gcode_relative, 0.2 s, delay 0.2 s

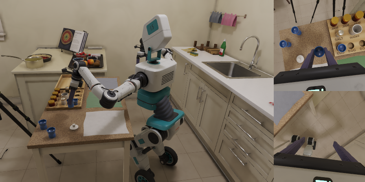R 362 -250 140, 0 0 -100, 0 -100 0, 128. L 317 585 118, 22 23 -95, 72 -70 -1, 43. Base. Camera -699 1171 744, 56 -71 -44, -77 -63 4

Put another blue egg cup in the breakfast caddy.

T2 G91 G1 X31.0 Y-28.2 Z-0.4 A0.4 B-0.2 C-3.6 S39.9
